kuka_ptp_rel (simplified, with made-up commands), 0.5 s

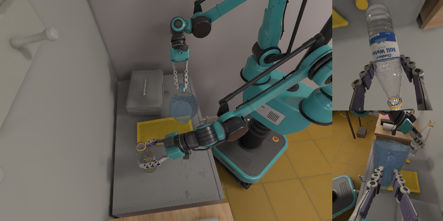R joints 36 12 120 51 89 91, 524 -298 261, 48 61 -64, 79 -62 0, 21. L joints -19 51 120 28 31 -32, 840 -171 190, 73 -51 -45, 57 82 -1, 62. Torso joints 119. Camera 921 115 868, -34 -47 -81, -76 65 -6

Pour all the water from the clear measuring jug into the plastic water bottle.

R: PTP_REL {A1 -5.48, A2 21.28, A3 24.77, A4 18.40, A5 -4.00, A6 0.69}
R: GRIP(0.5)
L: PTP_REL {A1 2.14, A2 10.14, A3 -10.34, A4 3.07, A5 1.06, A6 -3.60}
L: GRIP(60.8)
